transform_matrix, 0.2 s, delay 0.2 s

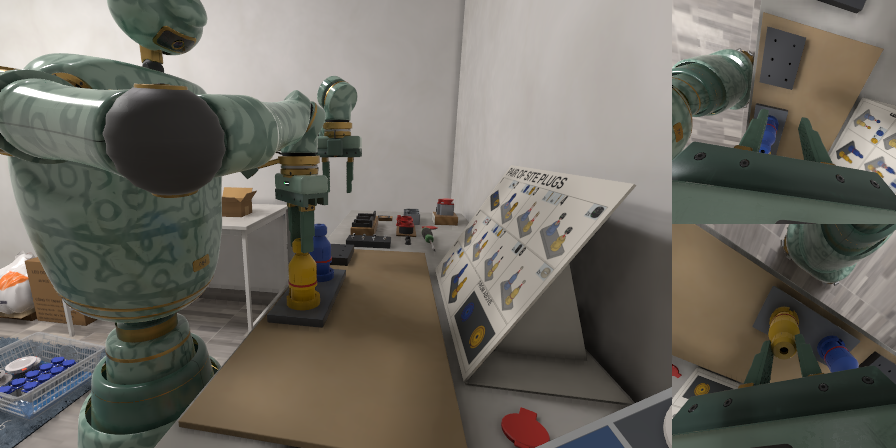R 403 -67 141, 0 0 -100, -69 72 0, 31. L 423 182 211, 1 0 -100, 100 1 1, 43. Camera 572 -614 303, -19 96 -22, 98 19 -1
right matrix: -0.721 -0.693 0.002 0.403 -0.693 0.721 0.000 -0.067 -0.001 -0.001 -1.000 0.141; gripper: 0.031
left matrix: -0.008 1.000 0.006 0.423 1.000 0.008 0.004 0.182 0.004 0.006 -1.000 0.211; gripper: 0.043

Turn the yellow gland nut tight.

right matrix: -0.980 0.198 0.001 0.403 0.198 0.980 -0.005 -0.066 -0.002 -0.005 -1.000 0.140; gripper: 0.000
left matrix: -0.008 1.000 0.005 0.423 1.000 0.008 0.003 0.183 0.003 0.005 -1.000 0.211
